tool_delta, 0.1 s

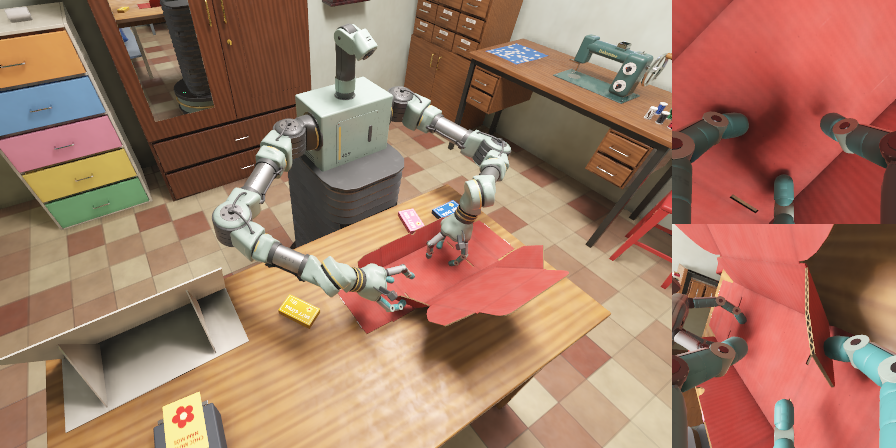R 179 805 558, 79 55 27, -52 84 -17, 68, tips 0 -41 146, 37 22 146, -36 21 147. L 330 853 711, -25 96 -9, -91 -26 -31, 66, tips 0 41 146, 35 -21 147, -35 -20 147. Base. Camera 876, 0 71 70, 100 -1 0

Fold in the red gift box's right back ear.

R482472526493507517498t500500500i498498500m500499500 L499496514499500500509t500501500i503493501m498492502 B500500500
